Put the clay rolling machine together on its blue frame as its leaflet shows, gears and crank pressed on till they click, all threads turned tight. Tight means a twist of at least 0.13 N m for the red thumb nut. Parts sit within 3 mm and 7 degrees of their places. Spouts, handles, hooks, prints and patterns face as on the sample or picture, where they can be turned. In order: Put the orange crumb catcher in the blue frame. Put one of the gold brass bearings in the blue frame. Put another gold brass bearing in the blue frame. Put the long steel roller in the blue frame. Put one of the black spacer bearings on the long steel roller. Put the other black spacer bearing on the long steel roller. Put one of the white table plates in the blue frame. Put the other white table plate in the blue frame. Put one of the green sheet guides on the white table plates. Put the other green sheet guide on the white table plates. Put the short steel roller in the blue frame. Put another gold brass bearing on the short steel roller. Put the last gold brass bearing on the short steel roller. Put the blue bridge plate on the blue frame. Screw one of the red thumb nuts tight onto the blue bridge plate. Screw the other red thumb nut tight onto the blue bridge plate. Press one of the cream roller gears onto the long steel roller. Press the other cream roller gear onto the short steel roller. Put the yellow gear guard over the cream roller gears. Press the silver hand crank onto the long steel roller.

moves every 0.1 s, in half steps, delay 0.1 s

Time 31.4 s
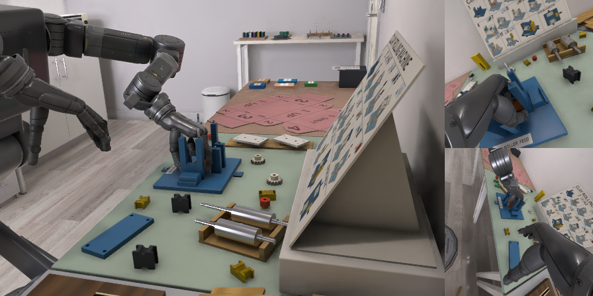C520 R430556422501600500583500556096t515488623i521606624m504606625r487607622l472604602e348504361 L480592472510596473404516522024t516478623i514421626m507456567r490460559l479463555e457539569

R500458503
R498474501 Lt499510501
hold
hold
hold
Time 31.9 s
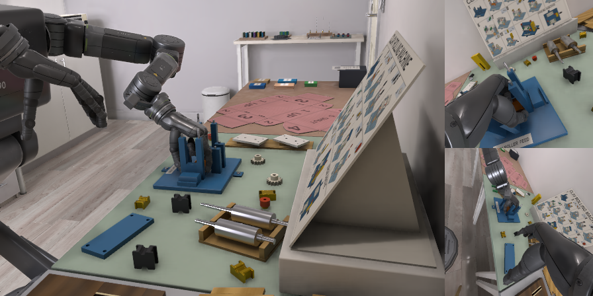C520 R430549422500600500583500556096t515488623i521606624m504606625r487607622l472604602e348502361 L480592472510596473404516522025t516479624i514421626m507456567r490460559l479463555e457539569

hold
R498498501
R499496496500502500500
R500496490500504500500
R502496486500506500500
R501494482499506498500e486500501 Lt499508500
